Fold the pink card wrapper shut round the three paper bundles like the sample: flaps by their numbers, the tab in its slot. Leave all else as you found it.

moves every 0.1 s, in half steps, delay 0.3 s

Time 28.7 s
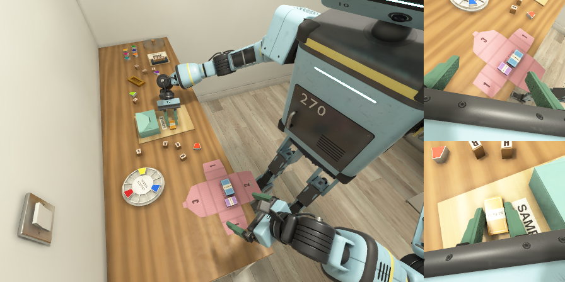C552 R453694423515570430402500479033e518633464 L525652300446567551569500572110e625640254

hold
R500500500500500500497
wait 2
R510474480e515502516
R523448458e527498533
R542444432500498500500e533498535
R553456411500496500500
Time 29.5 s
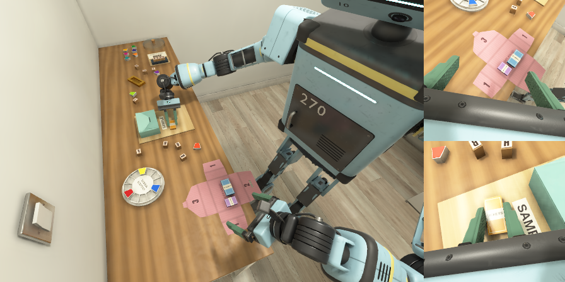C552 R453693422515570430402500479029e519633466 L525653300446567551569500572110e625640254

R559472399500496500500
R561478395500496500500
R563486394499496498500
R561490395499496498500
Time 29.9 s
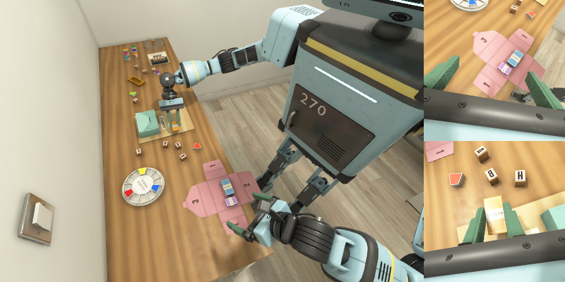C552 R462683406516570430403500477029e525633471 L525653300446567552569500572110e625640254

R561494395500496500500e503532470
R561498395498496501500
R561502395498496501497
R561504395500494500500
